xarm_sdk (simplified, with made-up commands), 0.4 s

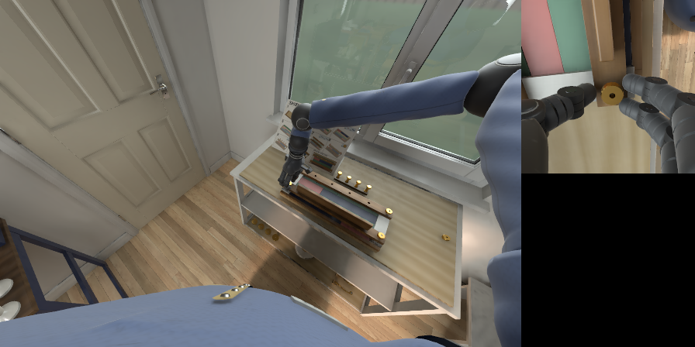R 675 -7 830, 0 1 -100, -83 56 1, 27, tips 0 -25 176, 15 25 178, -15 24 178. Base. Camera 133 14 1515, 63 15 -76, 23 -97 0
arm.set_servo_cartesian([675.1, -6.6, 830.3, 179.6, 0.2, -123.8])
arm.set_gripper_position(148)
arm.move_thumb(0.0, -24.6, 176.4)
arm.move_index(15.2, 25.0, 178.0)
arm.move_middle(-15.2, 24.0, 178.2)
base.move(0.0, 0.0, 0.0)

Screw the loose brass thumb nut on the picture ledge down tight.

arm.set_servo_cartesian([675.7, -2.9, 830.6, 179.9, 0.5, -78.5])
arm.set_gripper_position(95)
arm.move_thumb(0.0, -19.6, 176.4)
arm.move_index(15.2, 20.0, 178.0)
arm.move_middle(-15.2, 19.0, 178.2)
base.move(0.0, 0.1, 0.0)
